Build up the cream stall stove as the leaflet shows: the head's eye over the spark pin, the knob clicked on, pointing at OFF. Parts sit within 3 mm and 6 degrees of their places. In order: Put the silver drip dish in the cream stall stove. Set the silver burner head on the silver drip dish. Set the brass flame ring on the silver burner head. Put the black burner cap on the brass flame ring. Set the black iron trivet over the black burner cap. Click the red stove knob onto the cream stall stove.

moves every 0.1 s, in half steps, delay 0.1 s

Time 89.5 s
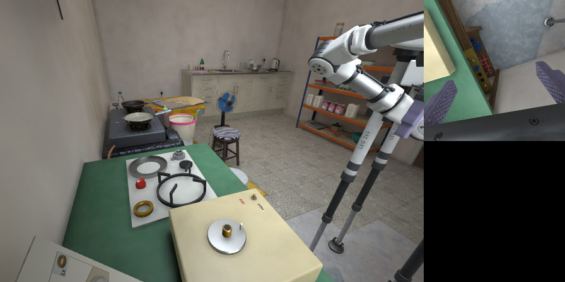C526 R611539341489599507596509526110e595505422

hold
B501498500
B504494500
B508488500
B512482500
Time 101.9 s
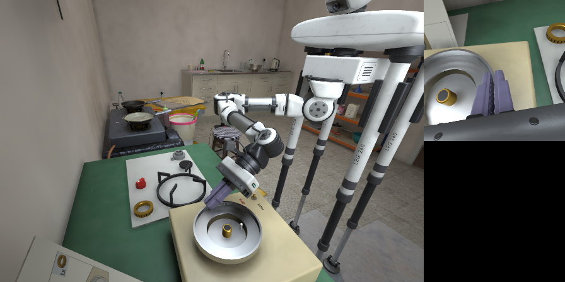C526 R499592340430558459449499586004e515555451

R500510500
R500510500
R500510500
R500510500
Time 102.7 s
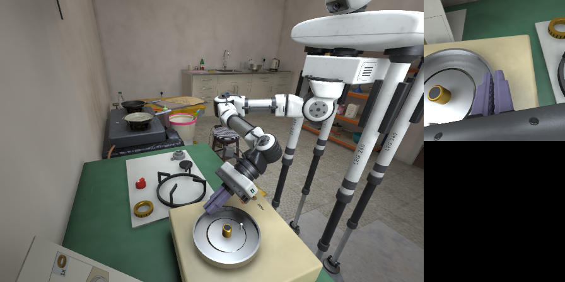C526 R499597340430558459448499586004e515557451

hold
hold
R500500500503500501500
R500500500505500502500
R500500500505500502500
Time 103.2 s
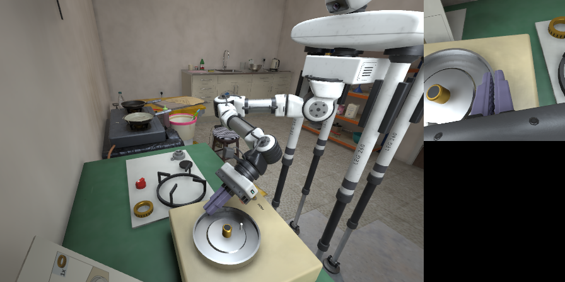C526 R499596340430558459448498586004e515556450

R500502500
R500504500501500502500
hold
hold
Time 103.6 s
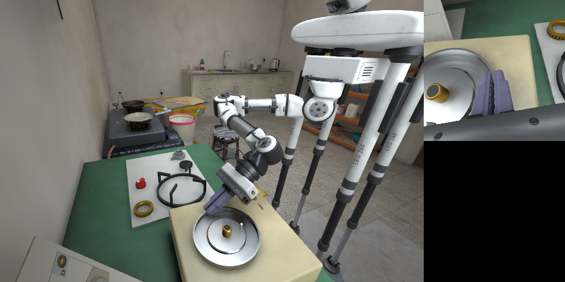C526 R499596340429558460448495586004e514556450

R500500500500500500500
hold
hold
hold
R500500500500500500514
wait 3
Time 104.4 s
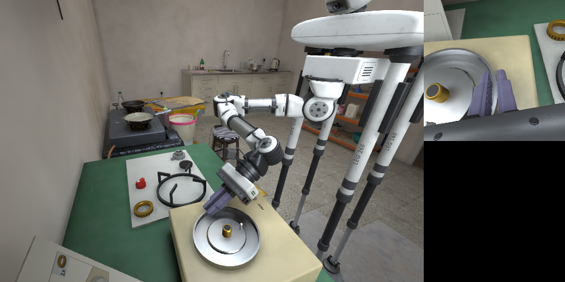C526 R499597340429558460448495586018e514556450

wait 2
R500492500
R499480503501502497500
R496468513501510497500
R490462530500518500540
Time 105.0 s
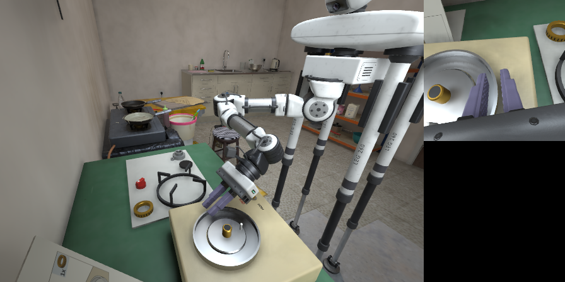C526 R499593341428559463451496587018e514554450

R478466558500530500500
R465476585499542498500
R461486601501548497500
R461492603501550497500
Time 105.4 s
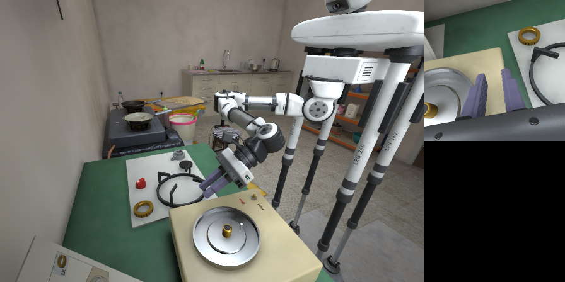C526 R494587355422559479472496596036e515552455

R461496601499552498500
R463498600499554498500e506468524
R466500596499554498500e505428518
R465498594499554498500e506414512
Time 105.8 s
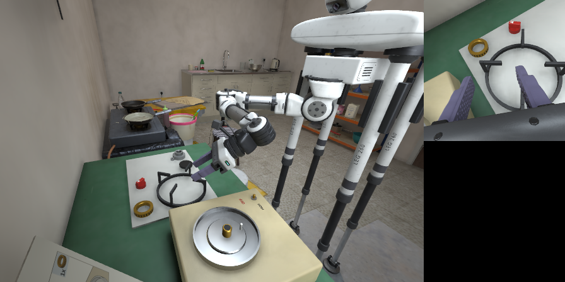C526 R485586378421560513514497599058e517546460

R467500593499554498500e510412511
R469502592500554496500e513418507
R469500592498552496500e517418503
R469502592499552498500e517426503
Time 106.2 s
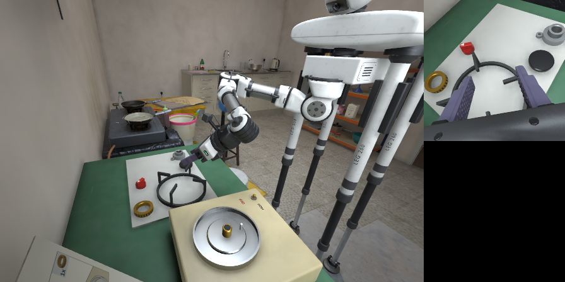C526 R479586398433562540550498587058e520528462

R467504593497552499500e514462511
R467506593497552499500e512478510
R467512598497552499500e511482512
R467514598499552498500e508496516
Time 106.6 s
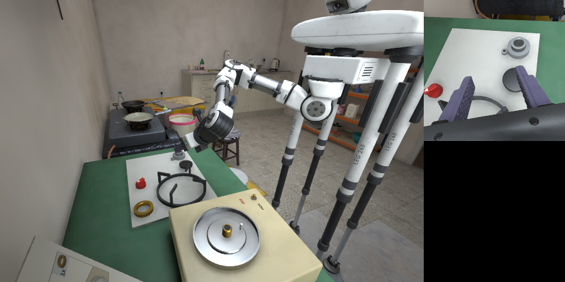C526 R472588418453563562579499562058e523521464

R468522595497548499500e504518521
R471530589497544499500e503514514
R477536570500534500500e498506501
R483536547500524500500e495510494
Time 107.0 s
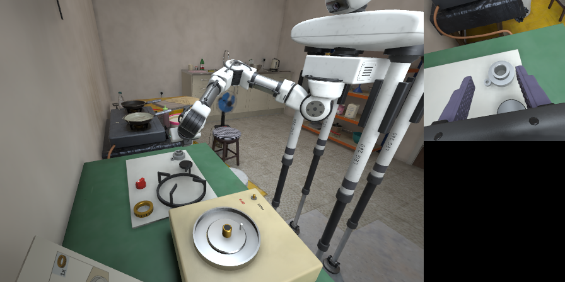C526 R466594437475564573594499533058e523523467

R491532522500516500500
R496526509498510501500
R499514503
hold
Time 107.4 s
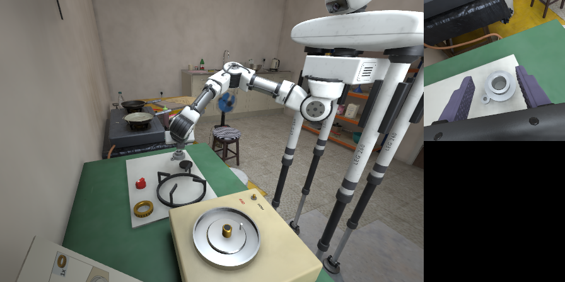C526 R464599440481564574597499525058e522527466

hold
hold
R499508503
R497516508
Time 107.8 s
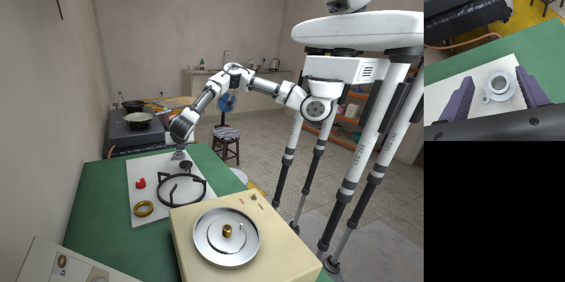C526 R464600440481564574597500526058e522527466

R498528514
R497534515
R497534513
R498528505
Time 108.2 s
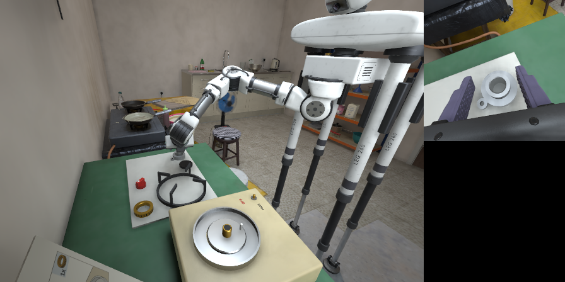C526 R464607443481564574597499525058e522531467

R501522502
R500516500
hold
hold
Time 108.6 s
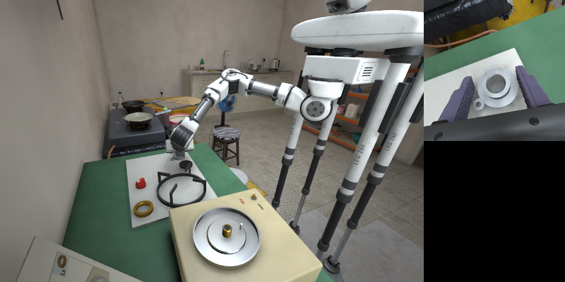C526 R464610443481564574597500526058e521533467

R500500500500500500460
R500500500500500500460
R500500500500500500460
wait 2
R500500500500500500460
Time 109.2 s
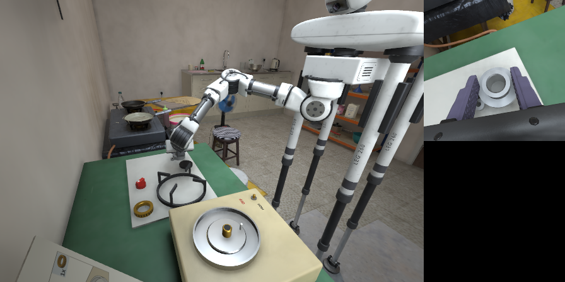C526 R464610443481564574597500526036e521533467

R500500500500500500490
R500500500500500500490
R500500500500500500490
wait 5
R500490500
R500476500500496500500e504476500
R501458497500486500500
